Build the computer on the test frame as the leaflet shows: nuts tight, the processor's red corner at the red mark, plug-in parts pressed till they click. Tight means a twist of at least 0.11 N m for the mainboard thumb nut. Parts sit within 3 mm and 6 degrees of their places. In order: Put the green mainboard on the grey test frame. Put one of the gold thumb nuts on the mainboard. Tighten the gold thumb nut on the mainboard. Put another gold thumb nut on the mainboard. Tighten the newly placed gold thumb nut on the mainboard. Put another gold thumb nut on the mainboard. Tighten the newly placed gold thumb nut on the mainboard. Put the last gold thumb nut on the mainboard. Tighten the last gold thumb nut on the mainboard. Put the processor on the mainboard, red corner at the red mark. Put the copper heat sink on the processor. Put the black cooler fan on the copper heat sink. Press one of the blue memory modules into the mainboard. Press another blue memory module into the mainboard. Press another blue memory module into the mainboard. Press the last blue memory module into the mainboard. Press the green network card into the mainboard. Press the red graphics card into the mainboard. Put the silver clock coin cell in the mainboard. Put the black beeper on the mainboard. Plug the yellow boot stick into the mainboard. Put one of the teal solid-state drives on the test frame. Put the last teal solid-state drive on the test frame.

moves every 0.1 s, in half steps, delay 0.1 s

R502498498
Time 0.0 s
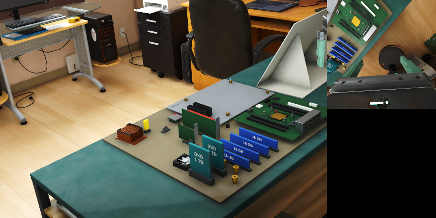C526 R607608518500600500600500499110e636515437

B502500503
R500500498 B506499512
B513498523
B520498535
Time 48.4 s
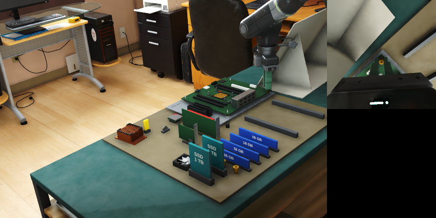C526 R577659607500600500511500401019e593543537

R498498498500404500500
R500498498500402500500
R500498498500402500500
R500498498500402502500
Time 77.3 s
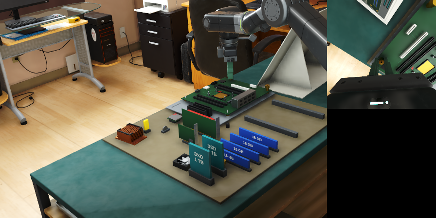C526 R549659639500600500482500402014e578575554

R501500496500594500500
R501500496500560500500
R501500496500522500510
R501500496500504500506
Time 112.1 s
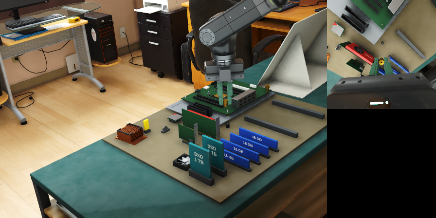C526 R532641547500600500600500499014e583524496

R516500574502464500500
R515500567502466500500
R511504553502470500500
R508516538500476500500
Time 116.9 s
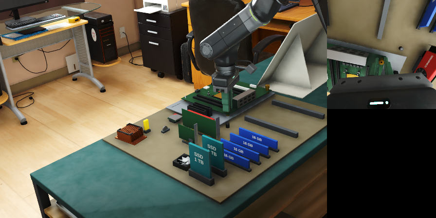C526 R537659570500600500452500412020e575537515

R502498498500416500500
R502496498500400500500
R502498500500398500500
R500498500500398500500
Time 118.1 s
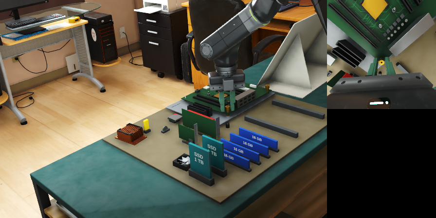C526 R536660570500600500599500512021e575537515

R502498498500398500500
R500500500500398500500
R500498500500398500500
R502498498500396500500
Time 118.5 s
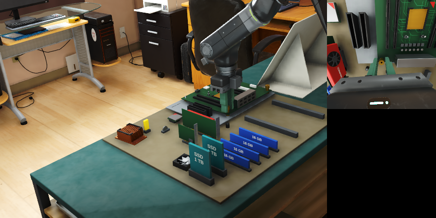C526 R536660570500600500562500579021e575537515

R502498498500396500500
R502500498500398500500
R500500498500398500500
R502498498502398500500
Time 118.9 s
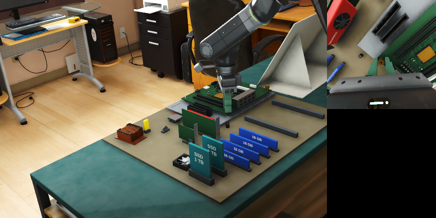C526 R537660570500600499488501599021e575537515

R502498498502398500500
R500498498500398500500
R500498500500396500500
R502498500500396500500
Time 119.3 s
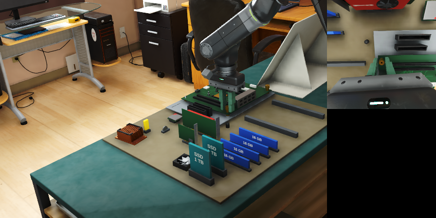C526 R536660570500600500421500562021e575537515

R502498498500398500500
R502500498500398500500
R500500498500404500500
R500498498500442500500
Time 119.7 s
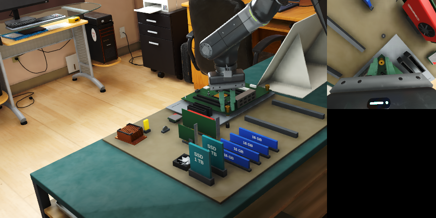C526 R537660570500600500401500488021e574537515

R502498498500482500479
hold
R502498500500500502500
hold
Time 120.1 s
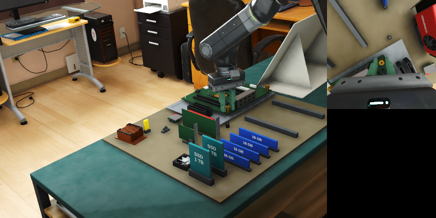C526 R537660570500600500404500472021e574537515

hold
hold
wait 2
R500498498500542500500
R500498498500586500500
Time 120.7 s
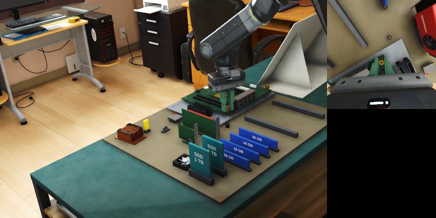C526 R537660570500600500403500476014e575537515

R502498498500602500500
R502498498500602500500
R502498498500602500500
R502498498500602500500
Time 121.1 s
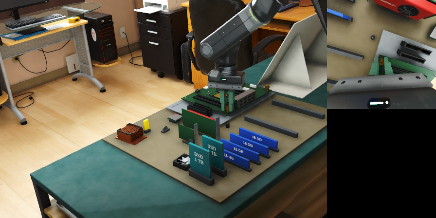C526 R536660570500600500413500550014e575537515

R502498498500604498500
R502498498500604500500
R502498498500602500500
R502498498500602500500
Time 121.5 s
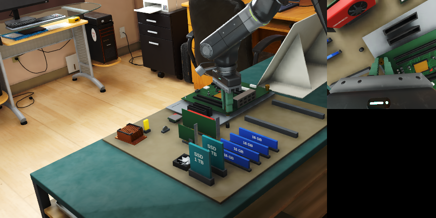C526 R536660570500600500475500597014e575537515

R502498498500602500500
R502498498500602500500
R502498498500604500500
R502498498500604500500
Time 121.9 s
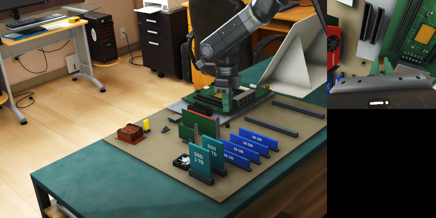C526 R536660570500600500550500587014e575537515

R502498498500602500500
R502498498500602500500
R502498498500602500500
R502498498500602500500
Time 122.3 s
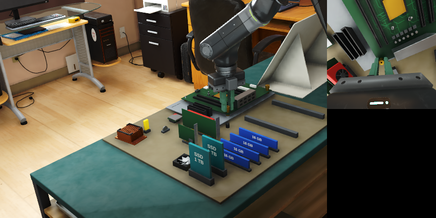C526 R537660570500600500597500526014e575537515

R500498498500604500500
R500498498500604500500
R500498498500602500500
R500498498500602500500
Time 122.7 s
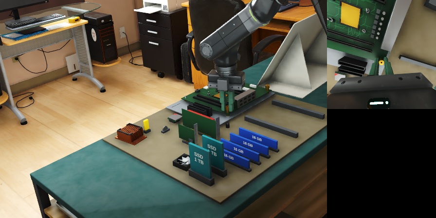C526 R537660570500600500586500450014e574537515

R500498498500602500500
R500498498500602500500
R500498498500604500500
R500498498500604500500
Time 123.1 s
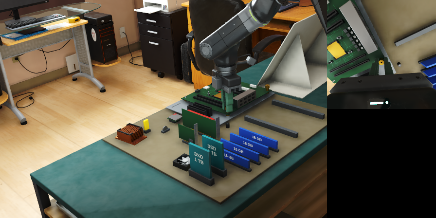C526 R537660570500600500526500403014e574537515

R500498498500602500500
R500498498500596500500
R500498498500560500500
R500498498500522500510
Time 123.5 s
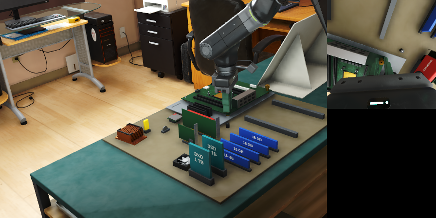C526 R537660570500600500455500411014e574537515

R500498498500504500507
R500498498500498500500
hold
hold
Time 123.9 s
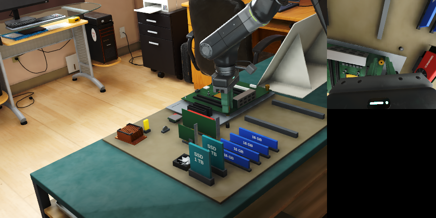C526 R536660570500600500452500412024e574537515

hold
hold
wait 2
R502498498500456500500
R502498498500412500500
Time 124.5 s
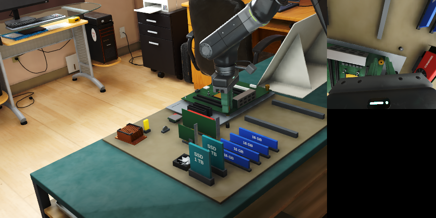C526 R536660570500600500456500410021e574537515

R502498500500398500500
R502498500500398502500
R502500498500398502500
R500500498500398500500
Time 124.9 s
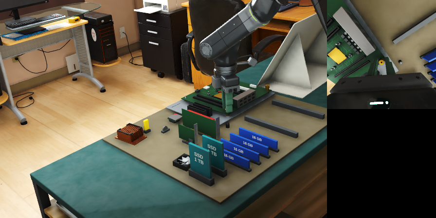C526 R537660570500600500531500405021e575537515

R500498498500398500500
R500498498500398500500
R502498498500396500500
R502498500500396500500
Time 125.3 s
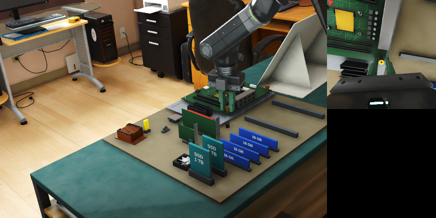C526 R536660570500600500589500455021e574537515

R502498500500398500500
R502500498500398500500
R500500498500398500500
R500498498500398500500
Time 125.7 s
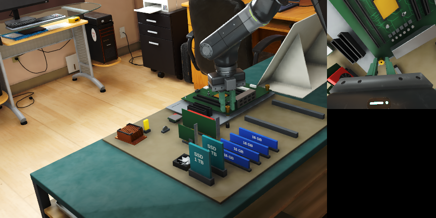C526 R537660570500600500595500531021e575537515

R502498498500398500500
R502498498500396500500
R500498500500396500500
R500498500500398500500
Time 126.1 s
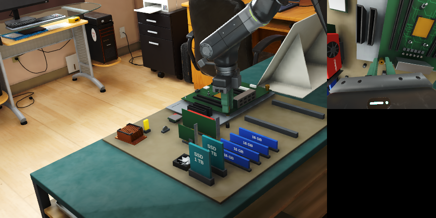C526 R537660570500600500545500589021e575537515

R502500498500398500500
R502498498500398500500
R502498498500398500500
R500498500500398500500
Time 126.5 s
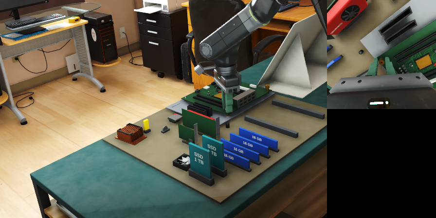C526 R537660570500600500469500595021e574537515

R500500500500398500500
R502498498500396500500
R502498498500396502500
R502498498500398502500
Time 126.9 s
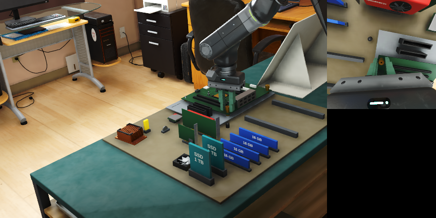C526 R536660570500600500411500545021e574537515

R502500498500398500500
R500498498500404500500
R500498500500442500500
R502498500500482500479
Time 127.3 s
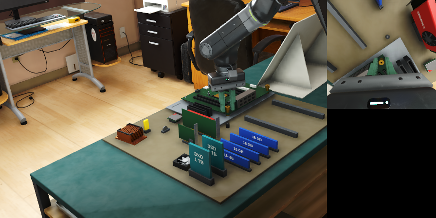C526 R536660570500600500403500475021e574537515

hold
R502498498502500500500
hold
hold
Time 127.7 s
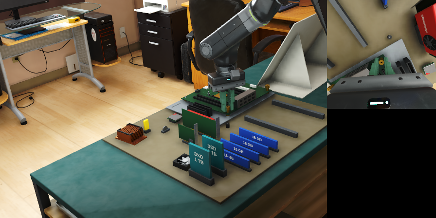C526 R537660570500600500404500472014e575537515

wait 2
R500498498500542500500
R500498498500586500500
R500498498500602500500
R500498498500602500500
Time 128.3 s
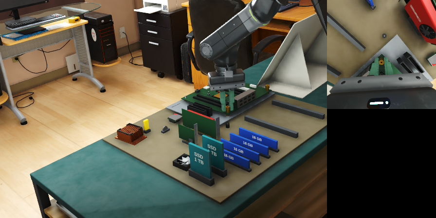C526 R537660570500600500400500504014e574537515

R500498498500602500500
R500498498500604500500
R500498498500604500500
R500498498500602500500
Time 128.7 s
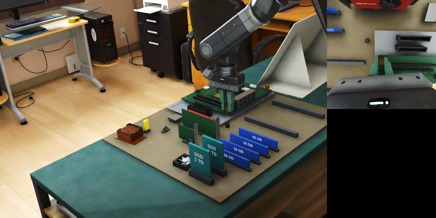C526 R537660570500600500432500573014e574537515

R500498498500602500500
R500498498500602500500
R500498498500602500500
R500498498500604500500
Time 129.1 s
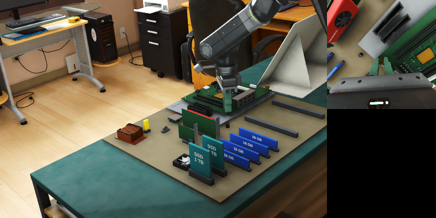C526 R537660570500600500503500600014e574537515

R500498498500604500500
R500498498500602500500
R500498498500602500500
R500498498500602500500
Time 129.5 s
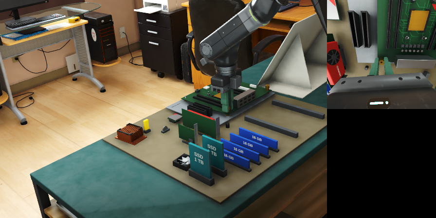C526 R537660570500600500573500568014e574537515

R500498498500602500500
R500498498500604500500
R502498498500604500500
R502498498500602500500
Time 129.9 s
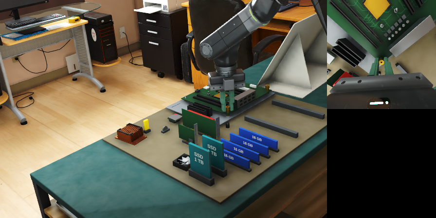C526 R537660570500600500600500496014e575537515

R502498498500602500500
R502498498500602500500
R502498498500602500500
R502498498500604500500
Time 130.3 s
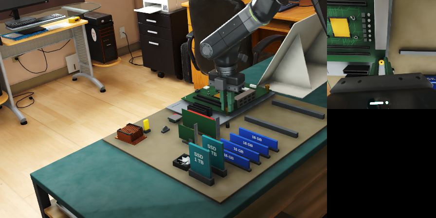C526 R536660570500600500568500427014e575537515

R502498498500604500500
R502498498500602500500
R502498498500602500500
R502498498500596500500
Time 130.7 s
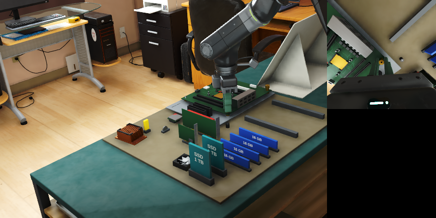C526 R536660570500600500496500400014e575537515

R502498498500560500500
R502498498500522500510
R502498498500504500507
R502498498500498500500
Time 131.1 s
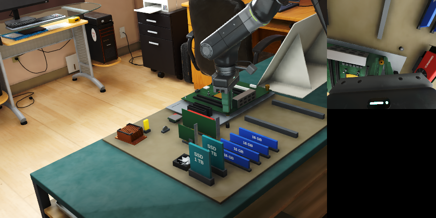C526 R536660570500600500451500413014e575537515

hold
hold
hold
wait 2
R500498498500456500500
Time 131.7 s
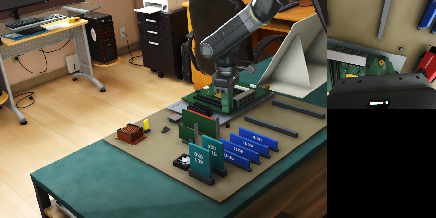C526 R537660570500600500452500412021e575537515

R500498498500412500500
R500498498500398500500
R502498500500398500500
R502500500500398500500
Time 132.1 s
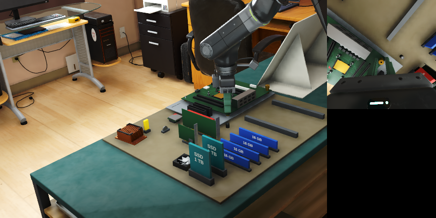C526 R536660570500600500502500400021e575537515

R502500498500398500500
R500498498500398500500
R500498498500396500500
R502498498500396500500
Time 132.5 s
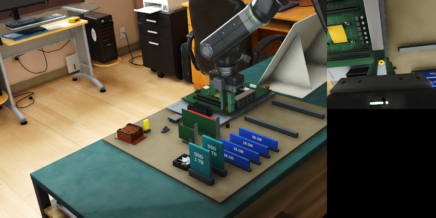C526 R536660570500600500572500431021e575537515

R502498498500398500500
R502498500500398500500
R502498500500398500500
R502500498500398500500
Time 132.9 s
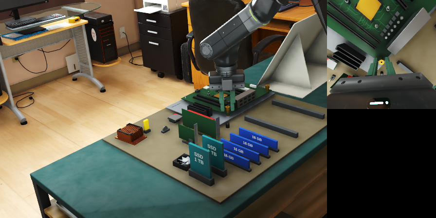C526 R536660570500600500600500502021e575537515

R500500498500398500500
R500498498500396500500
R502498498500396500500
R502498498500398500500
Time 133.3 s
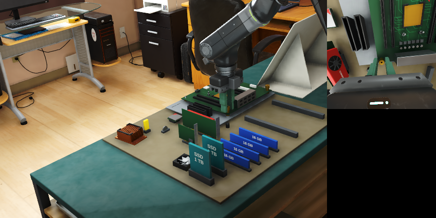C526 R536660570500600500569500572021e574537515

R500498498500398500500
R500498498500398500500
R502500500500398500500
R502500500500398500500
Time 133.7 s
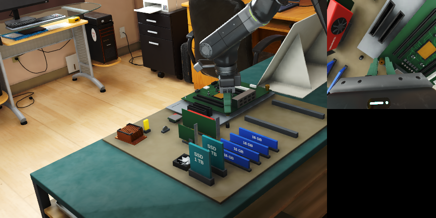C526 R536660570500600500498500600021e574537515

R502498498500398500500
R500498498500396500500
R500498498500396502500
R502498498500398502500
